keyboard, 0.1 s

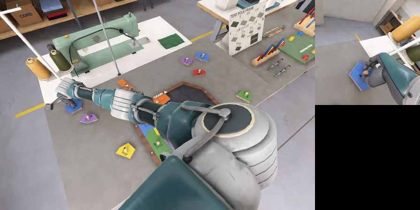R -483 670 401, 0 100 -1, -87 0 50, 19, tips 15 30 125, 24 63 126, 6 64 126, -10 40 66, -21 39 59. Base. Head -44 59. Camera 697, 0 86 51, 100 0 0

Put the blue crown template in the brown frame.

> f1 x9 thumb 0 1 0 index 0 -2 0 middle 0 -2 0
